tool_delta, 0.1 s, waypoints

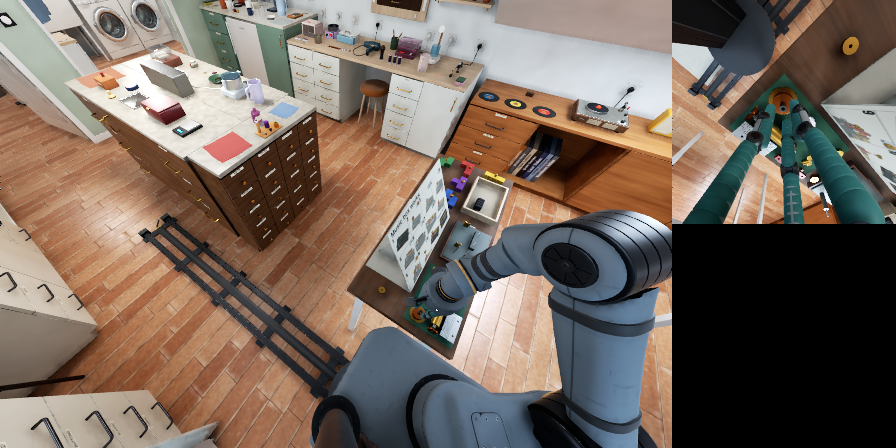R 283 757 183, 0 100 1, -82 -1 57, 26. Base. Camera 827, 0 82 57, 100 0 0

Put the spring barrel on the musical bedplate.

R501499499501500500500 B500500500
